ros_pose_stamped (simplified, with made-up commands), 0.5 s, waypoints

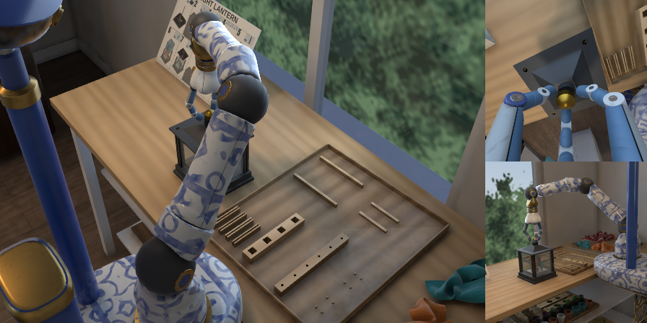R 423 372 229, -1 0 -100, -81 -59 0, 38, tips 0 -27 147, 23 14 147, -23 14 147. Base. Camera -212 -591 1135, 44 58 -68, 79 -61 0
pose: {position: {x: 0.4232, y: 0.3725, z: 0.2292}, orientation: {x: 0.892, y: -0.452, z: -0.003, w: 0.001}}
gripper: {position: 0.0378}
thumb: {thumb_x: 0.0000, thumb_y: -0.0270, thumb_z: 0.1468}
index: {index_x: 0.0231, index_y: 0.0135, index_z: 0.1467}
middle: {middle_x: -0.0231, middle_y: 0.0136, middle_z: 0.1468}
base: {forward: 0.0000, left: 0.0000, turn_left: 0.000}

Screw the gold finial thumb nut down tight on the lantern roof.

pose: {position: {x: 0.4228, y: 0.3723, z: 0.2287}, orientation: {x: 0.915, y: -0.404, z: -0.003, w: 0.000}}
gripper: {position: 0.0269}
thumb: {thumb_x: 0.0000, thumb_y: -0.0210, thumb_z: 0.1468}
index: {index_x: 0.0184, index_y: 0.0104, index_z: 0.1467}
middle: {middle_x: -0.0181, middle_y: 0.0106, middle_z: 0.1468}
base: {forward: 0.0000, left: -0.0001, turn_left: 0.000}
